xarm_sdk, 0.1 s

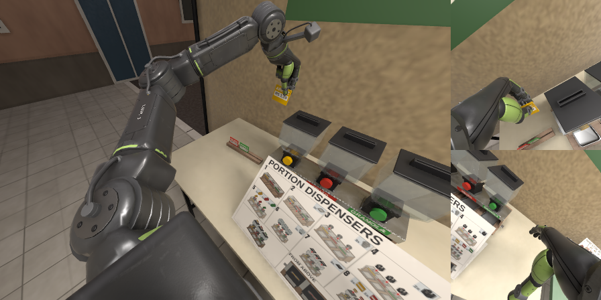R 330 -297 329, 0 0 -100, 100 1 0, 96, tips 15 -26 115, 21 120 115, 4 120 116, -13 121 113, -28 116 93. L 590 294 410, 8 -13 -99, -100 -1 -8, 0, tips 15 -40 124, 24 -53 126, 5 -54 125, -10 -43 56, -22 -42 51. Base. Head 47 43. Camera 78 61 615, 50 53 -68, 73 -68 0
right.set_servo_cartesian([330.2, -297.3, 329.1, -179.8, -0.2, 90.4])
right.set_gripper_position(850)
right.move_thumb(15.1, -26.1, 114.9)
right.move_index(20.8, 119.8, 115.0)
right.move_middle(3.5, 120.1, 116.2)
right.move_ring(-12.9, 120.9, 112.8)
right.move_little(-27.8, 116.1, 93.2)
left.set_servo_cartesian([590.2, 294.2, 409.6, -175.2, -7.3, -90.0])
left.set_gripper_position(0)
left.move_thumb(14.6, -39.7, 123.7)
left.move_index(23.8, -53.2, 125.6)
left.move_middle(5.5, -53.8, 124.8)
left.move_ring(-10.1, -43.3, 55.6)
left.move_little(-22.1, -42.4, 50.7)
base.move(0.0, 0.0, 0.0)
head.move(46.9, 43.0)

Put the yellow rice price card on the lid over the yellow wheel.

right.set_servo_cartesian([330.0, -297.8, 328.5, -179.8, -0.3, 90.4])
right.move_index(20.8, 119.6, 115.1)
right.move_middle(3.5, 120.0, 116.2)
right.move_ring(-12.8, 120.9, 112.7)
right.move_little(-28.7, 117.8, 91.5)
left.set_servo_cartesian([588.5, 246.0, 430.0, -175.2, -6.2, -90.5])
left.move_thumb(16.8, -56.3, 117.1)
left.move_index(21.4, -43.5, 121.6)
left.move_middle(5.2, -45.8, 120.9)
left.move_ring(-10.4, -42.7, 55.7)
left.move_little(-21.5, -41.9, 51.1)
base.move(0.0, 0.1, 0.0)
